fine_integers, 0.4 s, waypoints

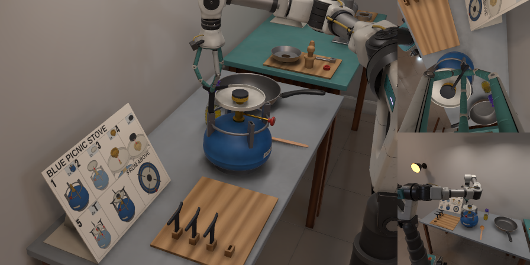R 493 -479 310, -2 0 -100, 48 -88 -1, 1, tips 0 -11 199, 4 2 198, -4 2 198. Base. Camera 309 1016 1089, 12 -84 -53, -99 -15 1
49268,-47938,31002,-30391,-7757,288,53,0,-1097,19901,392,185,19804,-431,186,19815,0,0,0

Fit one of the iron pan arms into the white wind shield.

49280,-47956,27727,-30379,-7754,299,2971,100,1503,18801,-1425,-2142,18607,1249,-1746,18712,2,-3,-2
